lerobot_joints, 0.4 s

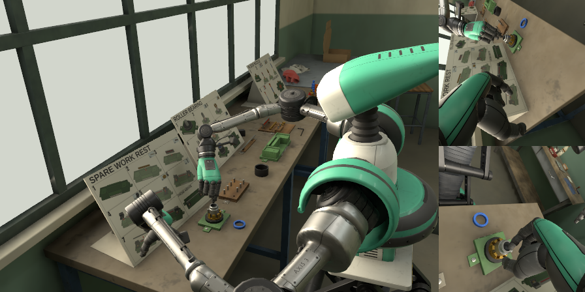R joints 100 30 -106 76 134 -73 -96, 494 -60 87, 10 4 -99, -63 77 -3, 6, tips 16 31 124, 16 62 125, 6 43 72, -10 40 65, -22 40 58. L joints 53 74 -41 107 103 -65 -74, 496 284 147, 42 6 -91, -2 100 6, 39, tips 15 -10 125, 15 -83 126, 6 -44 74, -10 -40 66, -22 -39 59. Torso joints 275. Base. Camera -14 896 782, 40 -81 -42, -90 -43 -3
{"right_j1.pos": 100.5, "right_j2.pos": 30.3, "right_j3.pos": -106.2, "right_j4.pos": 76.2, "right_j5.pos": 134.0, "right_j6.pos": -72.7, "right_j7.pos": -96.4, "right_grip.pos": 7, "right_thumb_x.pos": 15.5, "right_thumb_y.pos": 30.9, "right_thumb_z.pos": 124.1, "right_index_x.pos": 15.6, "right_index_y.pos": 62.1, "right_index_z.pos": 125.1, "right_middle_x.pos": 6.5, "right_middle_y.pos": 42.6, "right_middle_z.pos": 72.3, "right_ring_x.pos": -10.0, "right_ring_y.pos": 40.0, "right_ring_z.pos": 64.6, "right_little_x.pos": -21.8, "right_little_y.pos": 40.1, "right_little_z.pos": 57.9, "left_j1.pos": 52.9, "left_j2.pos": 74.0, "left_j3.pos": -41.4, "left_j4.pos": 106.7, "left_j5.pos": 103.0, "left_j6.pos": -65.4, "left_j7.pos": -73.6, "left_grip.pos": 40, "left_thumb_x.pos": 15.1, "left_thumb_y.pos": -9.8, "left_thumb_z.pos": 124.7, "left_index_x.pos": 15.0, "left_index_y.pos": -83.3, "left_index_z.pos": 125.6, "left_middle_x.pos": 6.1, "left_middle_y.pos": -43.7, "left_middle_z.pos": 74.1, "left_ring_x.pos": -10.0, "left_ring_y.pos": -40.2, "left_ring_z.pos": 66.2, "left_little_x.pos": -21.6, "left_little_y.pos": -39.5, "left_little_z.pos": 59.4, "t1.pos": 275.3, "forward.pos": 0.0, "left.pos": 0.0, "turn_left.pos": 0.0}

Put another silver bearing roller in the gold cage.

{"right_j1.pos": 103.1, "right_j2.pos": 52.0, "right_j3.pos": -110.9, "right_j4.pos": 92.9, "right_j5.pos": 129.1, "right_j6.pos": -59.5, "right_j7.pos": -83.5, "right_grip.pos": 8, "right_thumb_x.pos": 15.6, "right_thumb_y.pos": 30.2, "right_thumb_z.pos": 124.2, "right_index_x.pos": 15.5, "right_index_y.pos": 62.4, "right_index_z.pos": 125.1, "right_middle_x.pos": 6.5, "right_middle_y.pos": 43.5, "right_middle_z.pos": 73.7, "right_ring_x.pos": -10.1, "right_ring_y.pos": 39.9, "right_ring_z.pos": 65.6, "right_little_x.pos": -21.8, "right_little_y.pos": 39.1, "right_little_z.pos": 58.9, "left_j1.pos": 52.8, "left_j2.pos": 74.0, "left_j3.pos": -41.4, "left_j4.pos": 106.7, "left_j5.pos": 103.0, "left_j6.pos": -65.4, "left_j7.pos": -73.6, "left_grip.pos": 40, "left_thumb_x.pos": 15.1, "left_thumb_y.pos": -9.9, "left_thumb_z.pos": 124.7, "left_index_x.pos": 15.0, "left_index_y.pos": -84.0, "left_index_z.pos": 125.6, "left_middle_x.pos": 6.1, "left_middle_y.pos": -43.7, "left_middle_z.pos": 74.2, "left_ring_x.pos": -10.1, "left_ring_y.pos": -39.7, "left_ring_z.pos": 65.5, "left_little_x.pos": -21.0, "left_little_y.pos": -39.6, "left_little_z.pos": 58.8, "t1.pos": 275.4, "forward.pos": 0.2, "left.pos": 0.1, "turn_left.pos": 0.0}
